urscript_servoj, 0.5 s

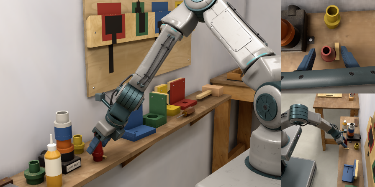R joints 22 47 43 120 -125 30 -69, 605 116 49, 57 10 -82, 17 -98 0, 59. Torso joints 474. Camera -246 876 512, 64 -73 -25, -76 -65 -1
servoj([0.3821, 0.8225, 0.7422, 2.1008, -2.1829, 0.5161, -1.2093])
rq_move(117)
set_torso([0.474])

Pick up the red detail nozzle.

servoj([0.3762, 0.7844, 0.7401, 2.1073, -2.1434, 0.4956, -1.2255])
rq_move(207)
